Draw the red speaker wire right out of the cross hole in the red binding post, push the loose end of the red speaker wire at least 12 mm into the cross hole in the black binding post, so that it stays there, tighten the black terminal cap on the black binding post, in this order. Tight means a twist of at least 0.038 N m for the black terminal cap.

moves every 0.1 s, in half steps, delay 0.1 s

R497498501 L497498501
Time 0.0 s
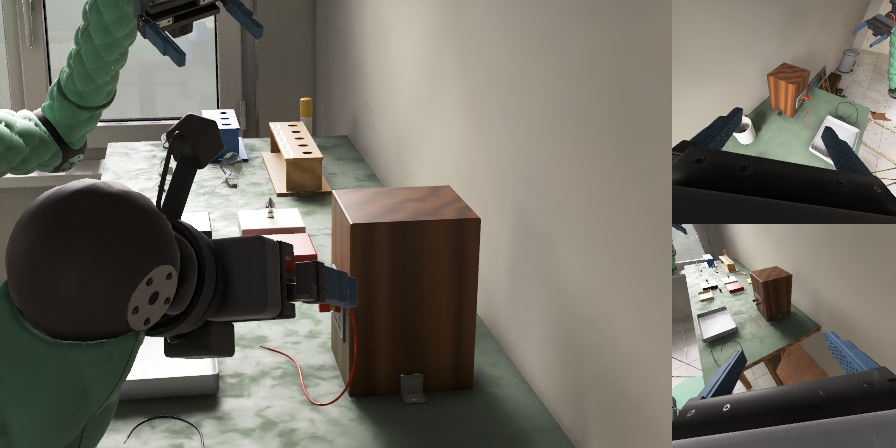C518 R490570426537542583593480469110e407652353 L465550594561546436422521441110e376608706

B495500500
B482500500
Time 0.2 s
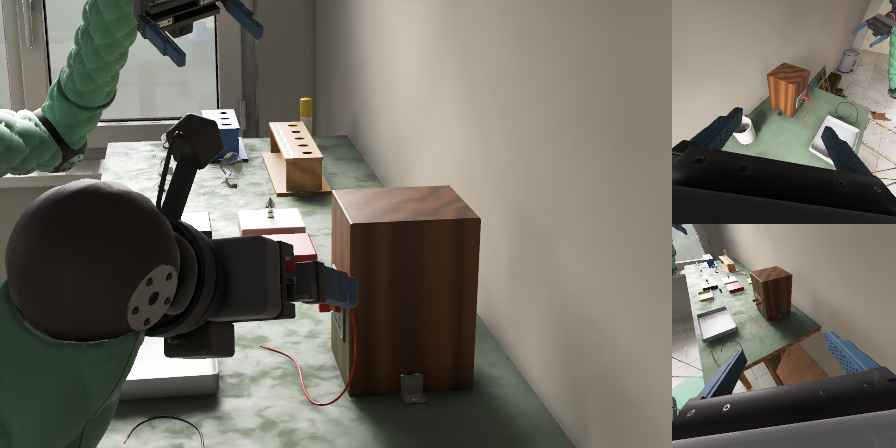C518 R490570426537543583593480469110e407652353 L465551594561546436422521441110e376608706

R494494500 B468500500
B462500500
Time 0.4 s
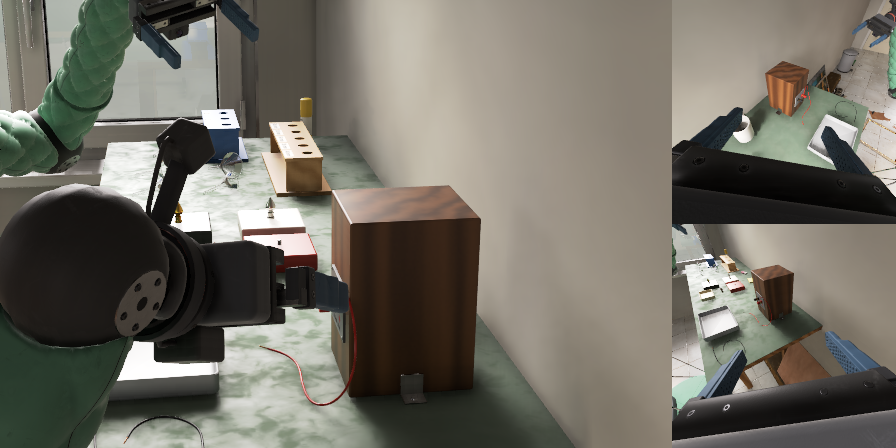C518 R484571425537543583593480469110e400652352 L459551593561546436422520441110e369608705

B469500500
hold
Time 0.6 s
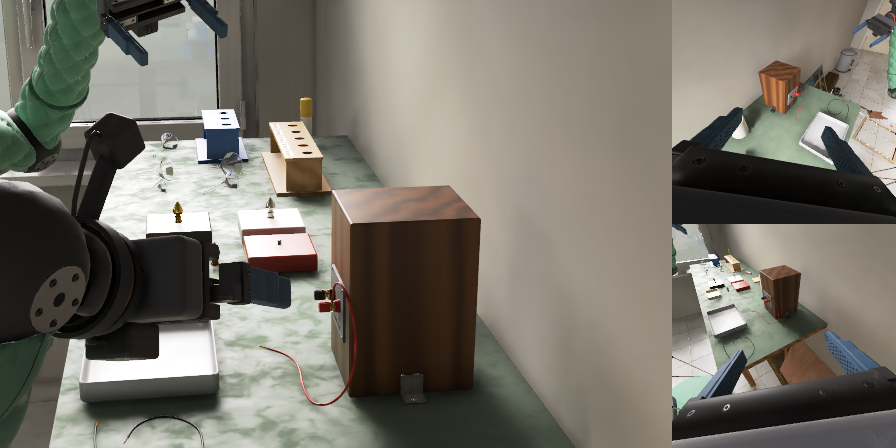C518 R475569423537542583593479469110e394652351 L449549592562545436423522441110e362608704

hold
hold
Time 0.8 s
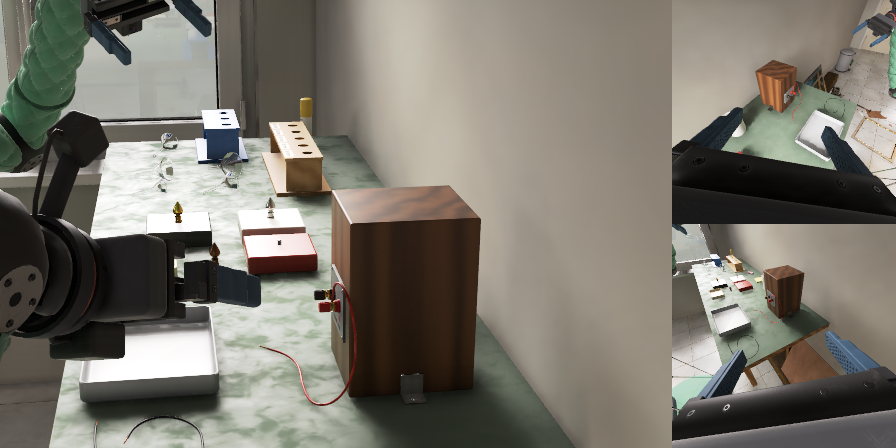C518 R476570423537542583593480469110e393651350 L451551592561546436422521441110e362608703

hold
hold
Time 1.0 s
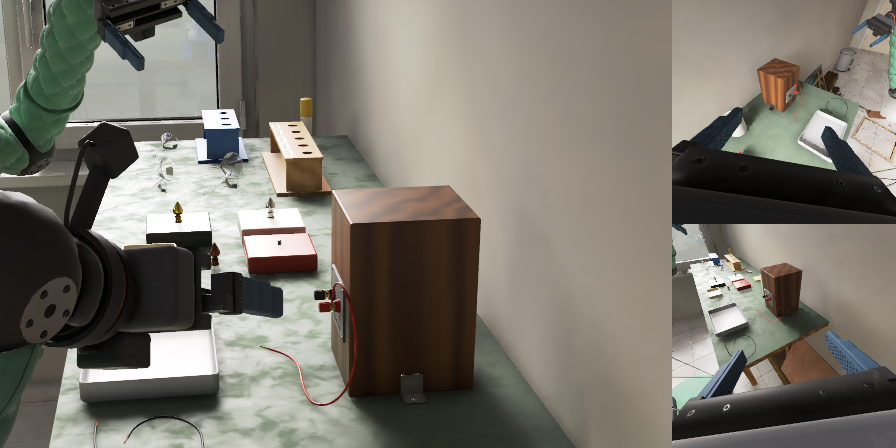C518 R477571424537543583593480469110e393652350 L453552592561546436422520441110e362608703

hold
hold
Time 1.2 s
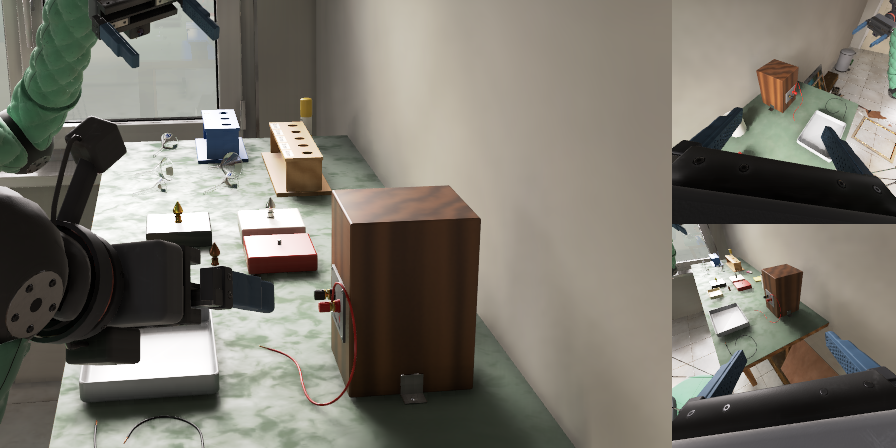C518 R475570423537542583593479469110e393652350 L450550592562546436422521441110e362608704

hold
hold
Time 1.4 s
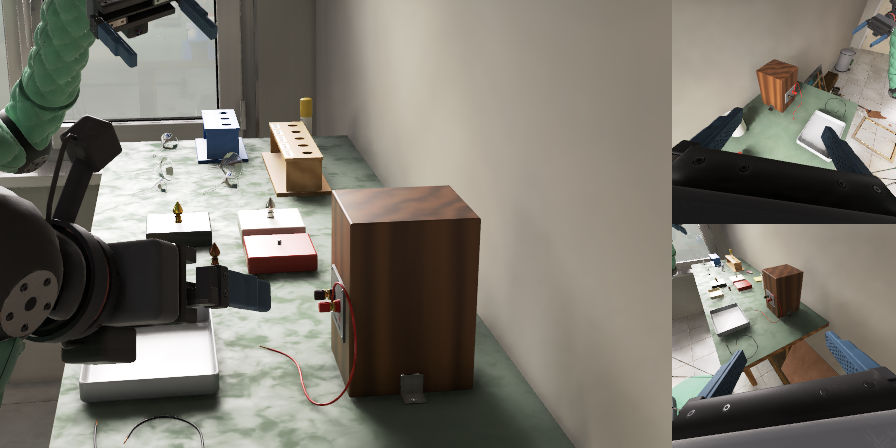C518 R476570423537542583593480469110e393652350 L451551592561546436422521441110e362608703

hold
hold
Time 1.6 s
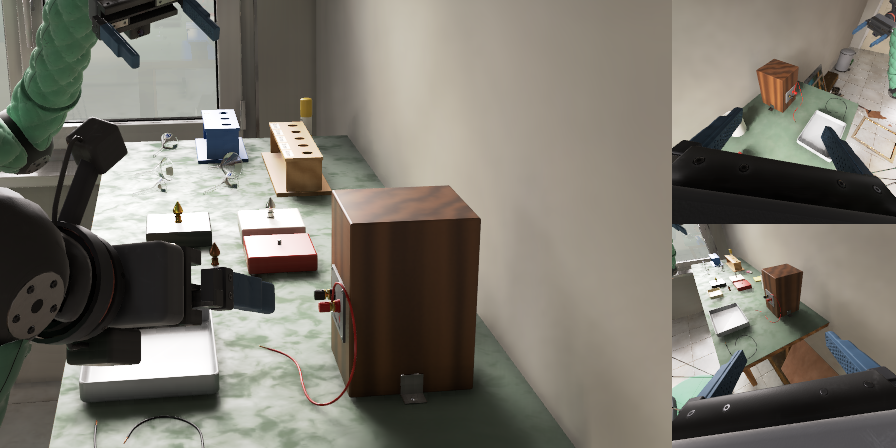C518 R476570423537542583593480469110e393652350 L451551592561546436422521441110e362608703

hold
R499496504
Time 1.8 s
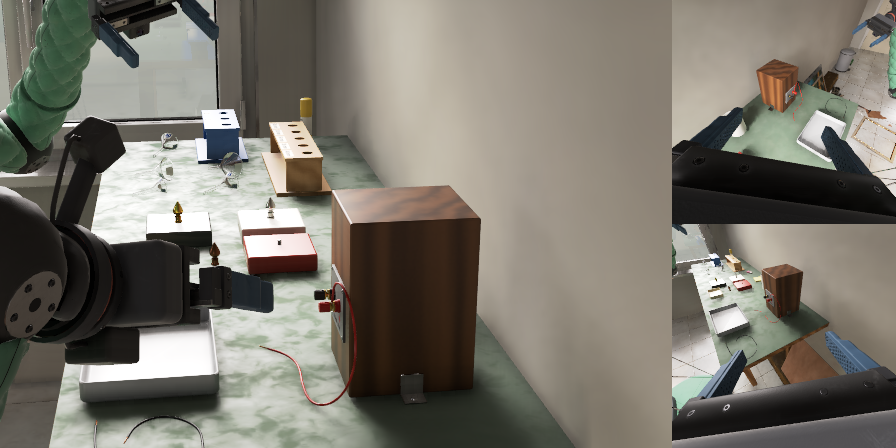C518 R476570423537542583593480469110e393652350 L451550592561546436422521441110e362608703

R500496511502500501500
R502492518504498501500
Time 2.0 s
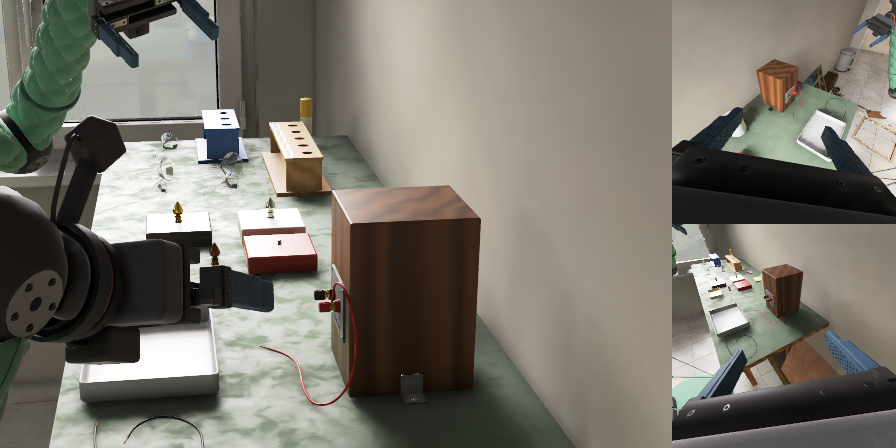C518 R476570424537542583593480469110e393651350 L451550592561546436422521441110e362608704

R504490523504498501500
R503488529504498501500
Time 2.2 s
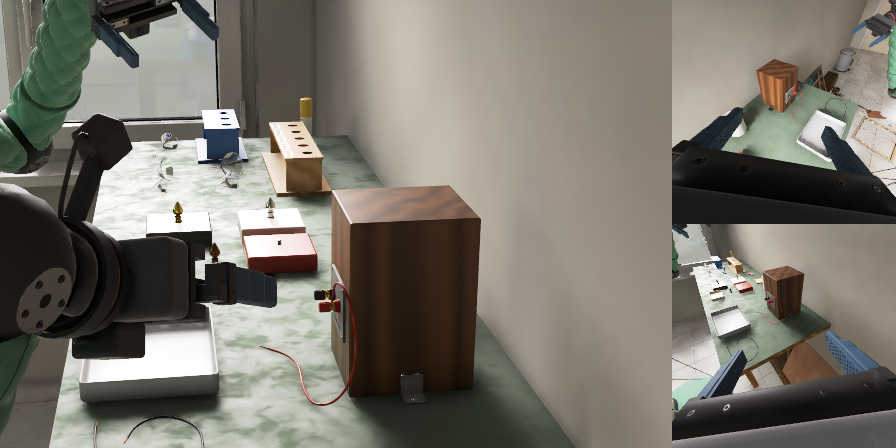C518 R477569426536541584593481470110e394651351 L451551592561546436422521441110e362608704

R504486538505498504500 L497498501
R504484545507496505500e520484499
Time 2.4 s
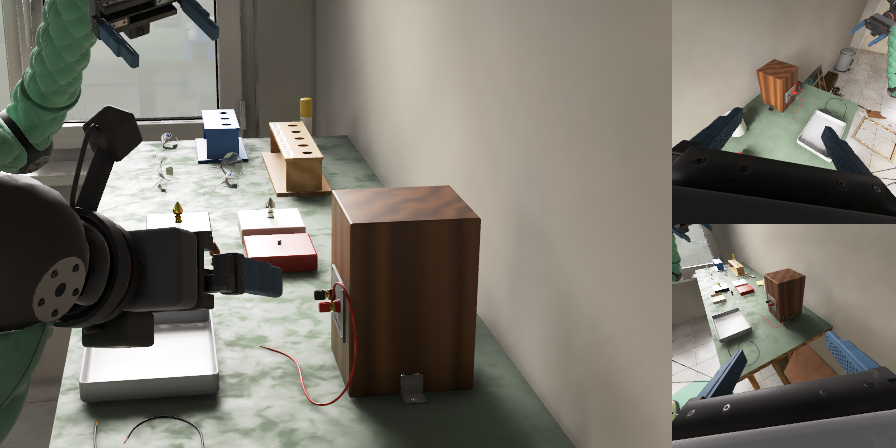C518 R477568430535540585594483470110e396650351 L451551592561546436422521441110e362608704

R504482549509496506500e522482498
R504482555509496506500e525484501
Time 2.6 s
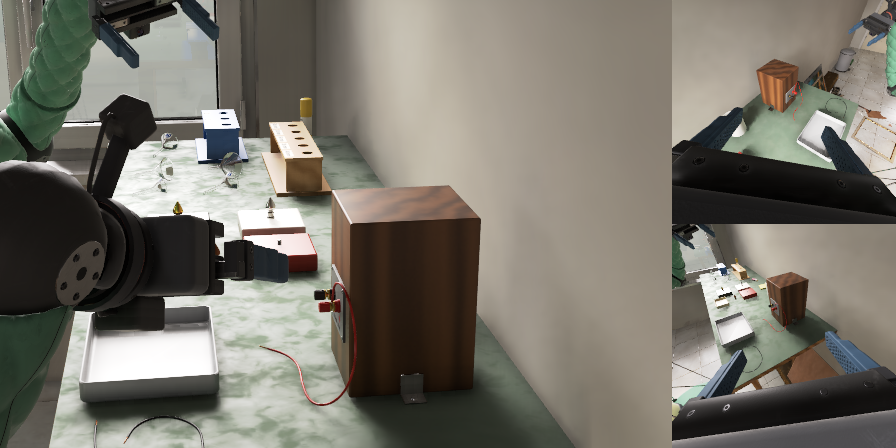C518 R478567435532539586595485471110e398648350 L451551592561546436422521441110e362608704

R504482560510496506500e527480502
R504480566512496509500e528476500
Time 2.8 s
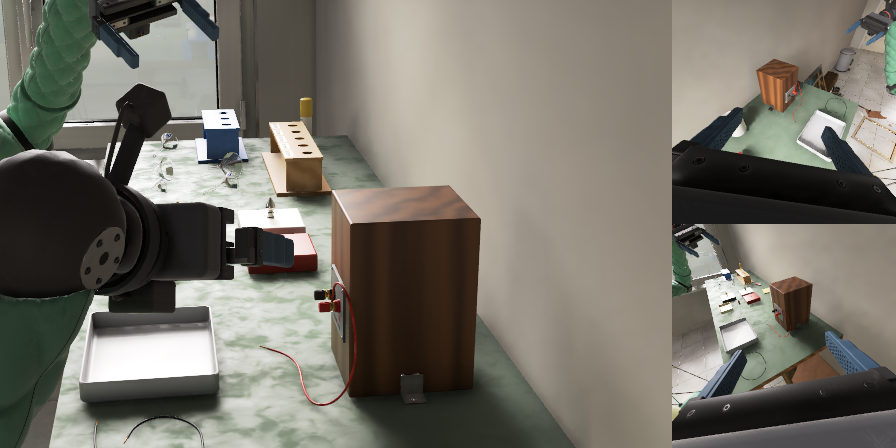C518 R479565441530537588595489472110e401645350 L451551592561546436422521441110e362608704

R503480570511496511500e529474498
R501480574511496511500e532474502
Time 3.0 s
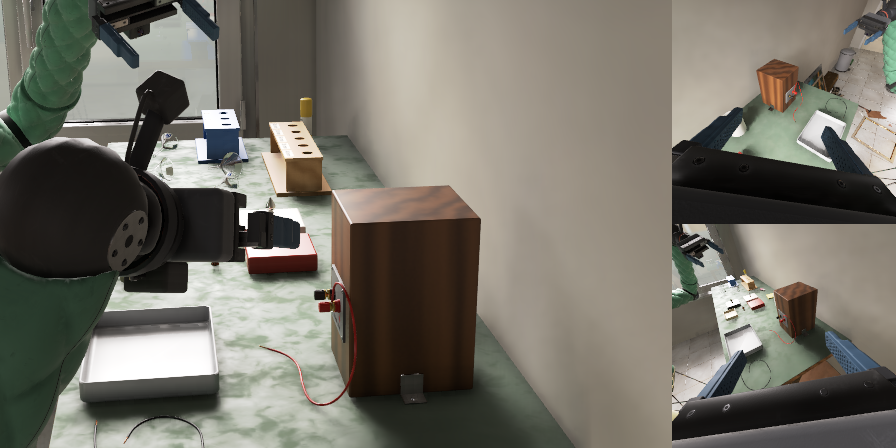C518 R479563448528534590596494473110e404642350 L451551592561546436422521441110e362608703

R498482575513494511500e531474504
R495484578514494514500e533472504
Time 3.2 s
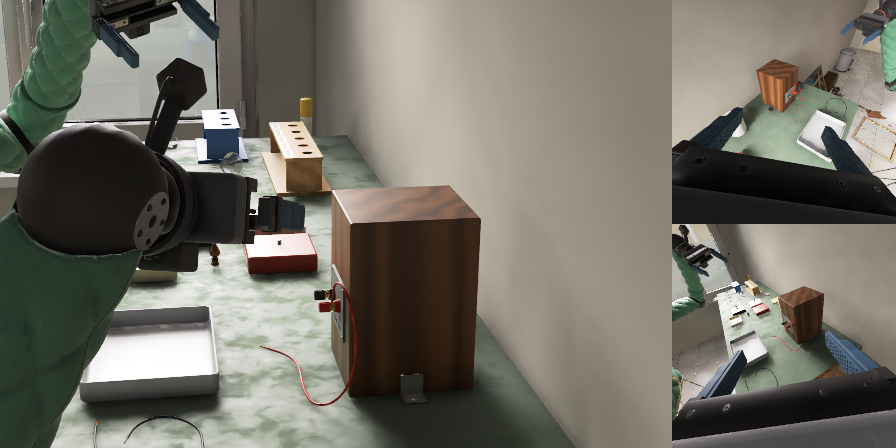C518 R480562456524532592597499475110e407639350 L451551592561546436422521441110e362608704

R494484580513496516500e533468502
R494484581512496518500e535468503
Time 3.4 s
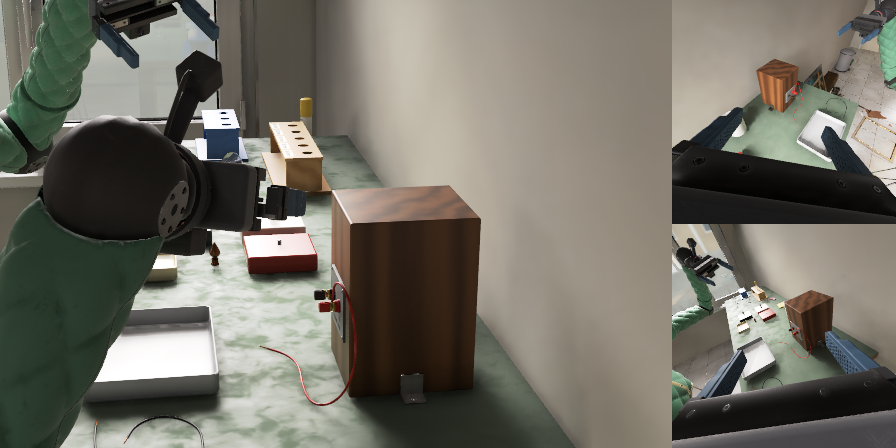C518 R479560464521529593597505476110e410636350 L451551592561546436422521441110e362608703

R492486581514496519500e532464502
R490490580513496520500e530462501
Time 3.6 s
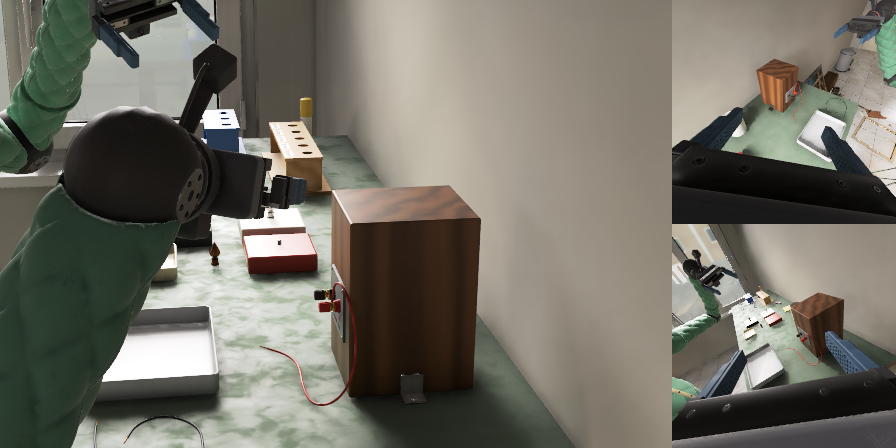C518 R479559473518526595597513478110e413632350 L451551592561546436422521441110e362608704

R487494577513496522500e528460500
R488496575512498524500e528460500
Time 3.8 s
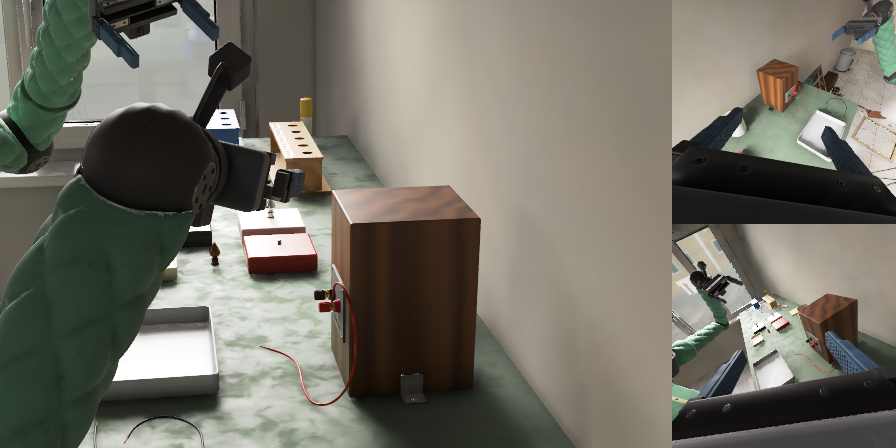C518 R478559479515524596596519480110e414629349 L451551592561546436422521441110e362608704

R487500572513498527500e524460499
R487502570513500527500e522458498
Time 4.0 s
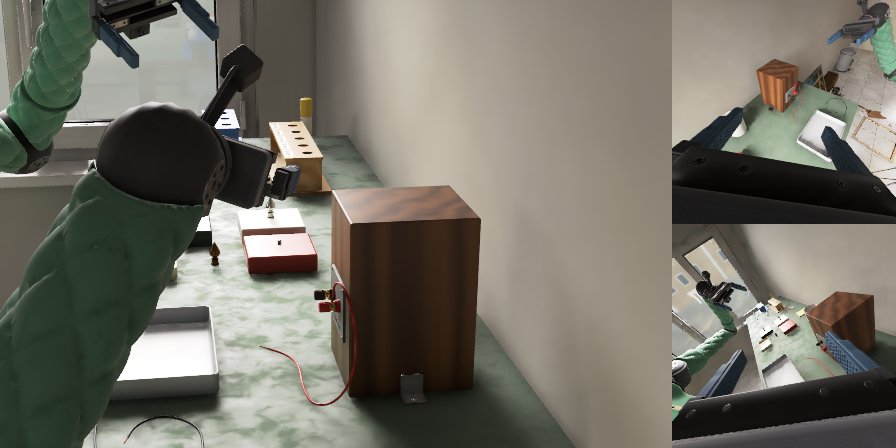C518 R477559488512521597593531482110e418622349 L451551592561546436422521441110e362608704

R488506564512500529500e522456500
R489508560512502530500e519456497
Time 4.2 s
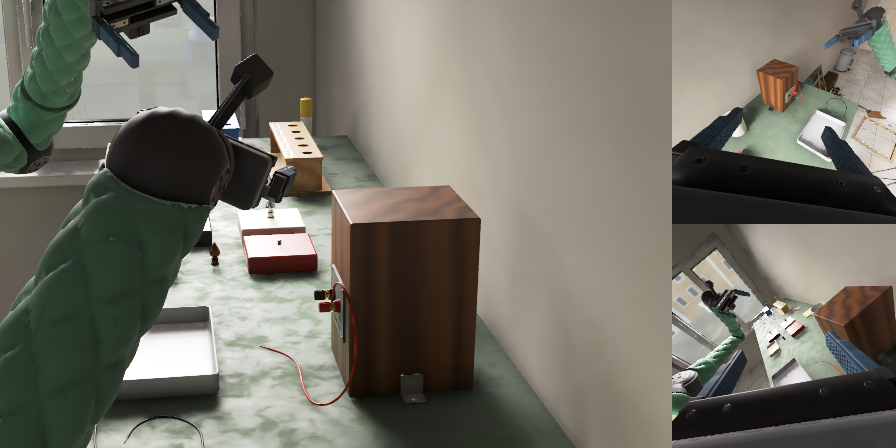C518 R476560495510517598590541484110e420617348 L451551592561546436422521441110e362608704

R489512554512502530500e516458498
R491514550513504533500e514456497
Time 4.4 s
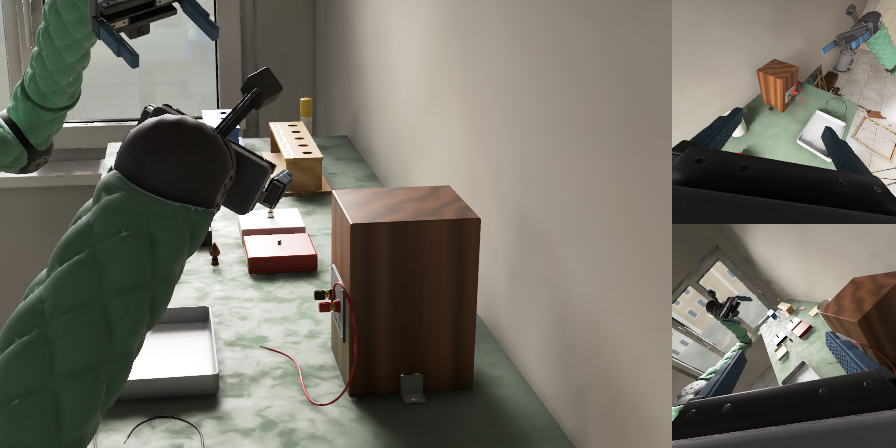C518 R475561501509514599584551485110e421613348 L451551592561546436422521441110e362608704

R494518543513504533500e510456495
R496520537511506532500e509458495
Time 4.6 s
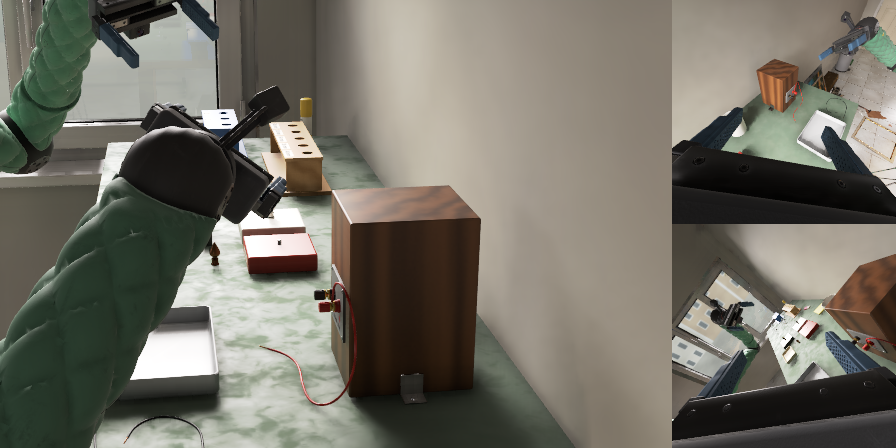C518 R475563506509511599577562486110e422608347 L451551592561546436422521441110e362608704

R498522532511508532500e505460493
R500524526510510534500e503460493
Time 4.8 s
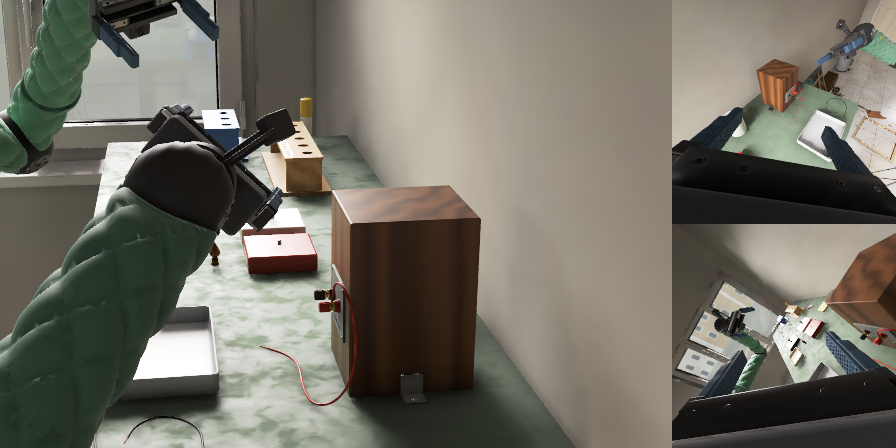C518 R475566509510508599569571487110e422603346 L451551592561546436422521441110e362608704

R503526519510510534500e502462494
R506528513512510535500e500464494
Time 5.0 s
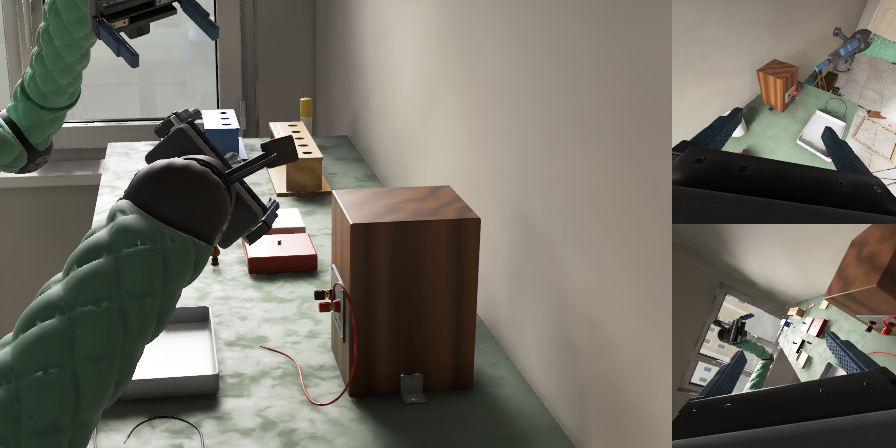C518 R475569512513506599560579488110e422599345 L451551592561546436422521441110e362608704

R509528506513512533500e495466491
R510528502512512530500e496466494
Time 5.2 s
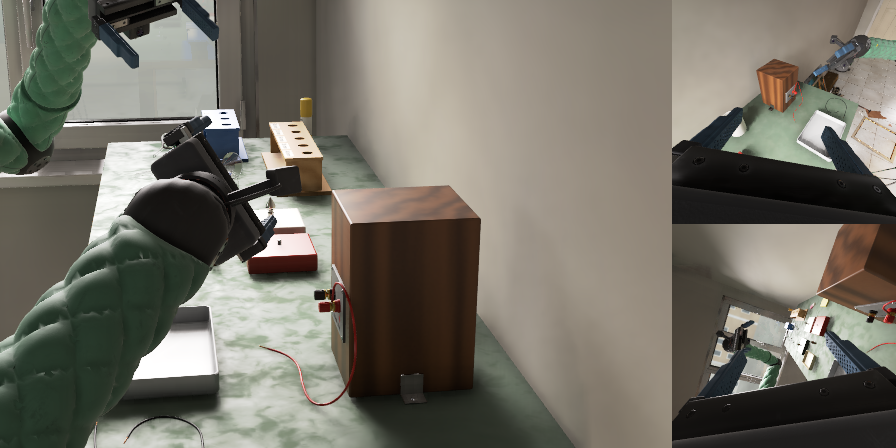C518 R477572512516503599549587489110e421595344 L451551592561546436422521441110e362608703

R510528497512512530500e493468491
R512530492512514530500
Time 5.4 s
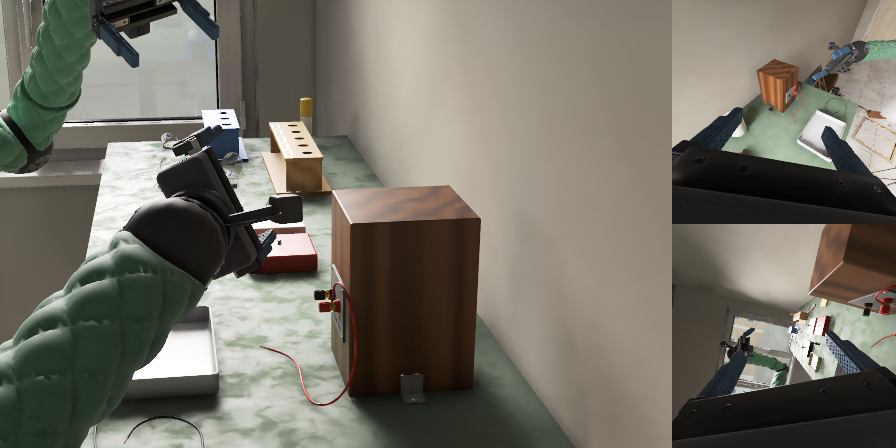C518 R477574513519501598541591491110e420592343 L451551592561546436422521441110e362608704

R513528488510514530500
R514530486511514528500
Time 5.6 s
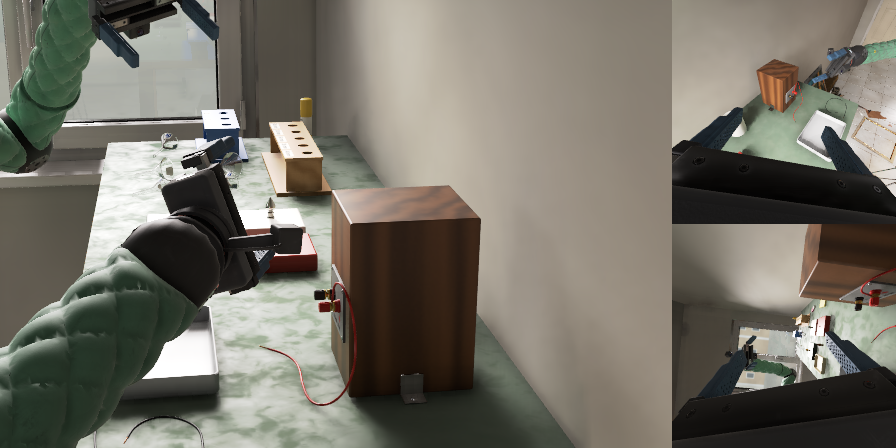C518 R479579511525499597528596494110e418588342 L451551592561546436422521441110e361608704

R516528482511514526500
R514526480511516526500
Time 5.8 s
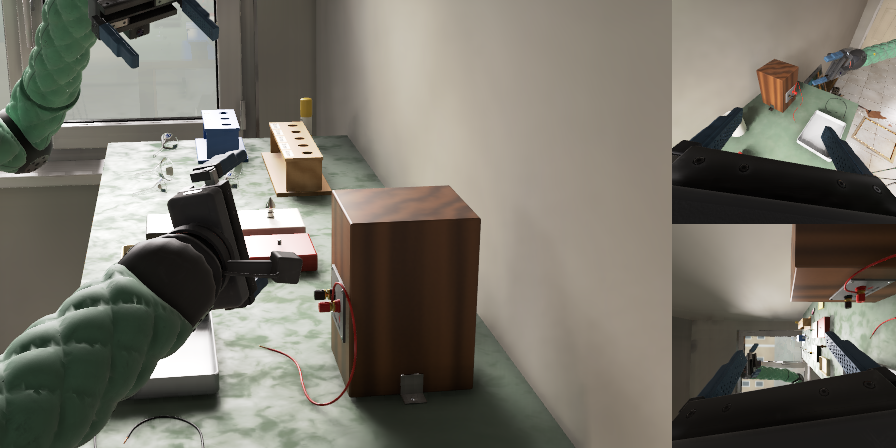C518 R481582510530498595518598497110e417585341 L451551592561546436422521441110e361608704

R513524477512514524500
R511522477511514521500e491488494
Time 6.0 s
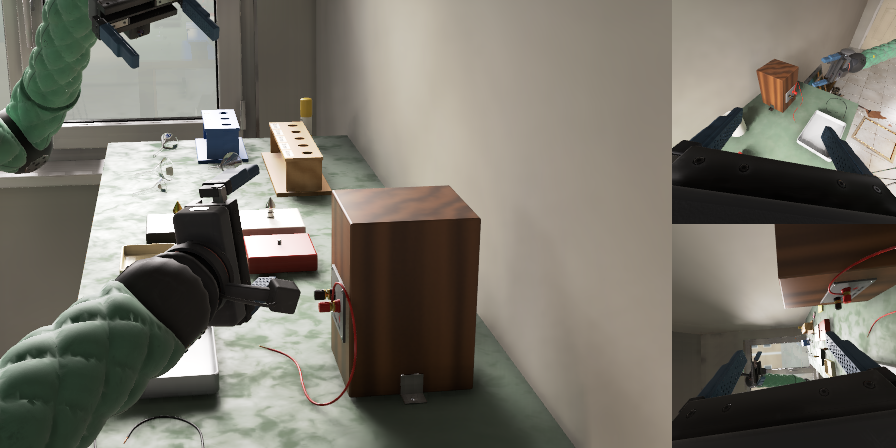C518 R483584507535496594510600500110e415583339 L451551592561546436422521441110e361608704

R512526475511514521500e491488494
R512520475512514520500e493482495
